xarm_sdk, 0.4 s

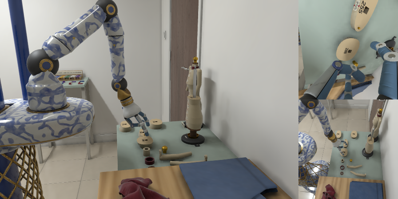R 435 136 77, 36 -6 -93, 91 -16 37, 94, tips 0 27 100, 60 34 146, -60 34 147. Base. Camera 331 -967 533, 13 96 -26, 99 -14 -2
arm.set_servo_cartesian([434.7, 135.5, 77.2, 158.3, -0.2, 79.9])
arm.set_gripper_position(563)
arm.move_thumb(0.0, 27.5, 99.8)
arm.move_index(59.8, 34.2, 146.4)
arm.move_middle(-59.7, 34.3, 146.8)
base.move(0.0, 0.0, 0.0)

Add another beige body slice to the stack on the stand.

arm.set_servo_cartesian([432.2, 135.4, 57.7, 158.7, -0.4, 79.9])
arm.move_thumb(0.0, 27.0, 98.6)
arm.move_index(59.6, 34.2, 146.4)
arm.move_middle(-59.5, 34.3, 146.9)
